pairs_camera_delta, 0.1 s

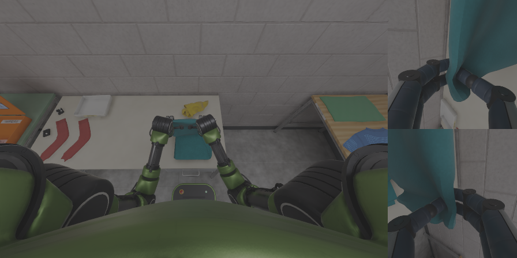R 50 -55 808, -3 -44 90, -1 -90 -44, 2, tips 0 -15 143, 12 4 146, -12 4 147. L -142 -51 807, -2 -43 90, 1 90 43, 2, tips 0 12 143, 12 -7 147, -12 -6 146. Base. Head 0 62. Camera 1824, 0 -47 -88

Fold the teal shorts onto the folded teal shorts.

R: position x=+2 y=+0 z=-1 rotation rx=+0.1 ry=-0.1 rz=+0.0 grip=-2 thumb thumb_x=+0 thumb_y=+28 thumb_z=-15 index index_x=+0 index_y=-23 index_z=-13 middle middle_x=+0 middle_y=-26 middle_z=-15 | L: position x=+2 y=+0 z=-1 rotation rx=+0.1 ry=-0.1 rz=+0.0 grip=-2 thumb thumb_x=+0 thumb_y=-29 thumb_z=-16 index index_x=+0 index_y=+26 index_z=-15 middle middle_x=+0 middle_y=+24 middle_z=-15 | base forward=+0 left=+0 turn_left=+0.0
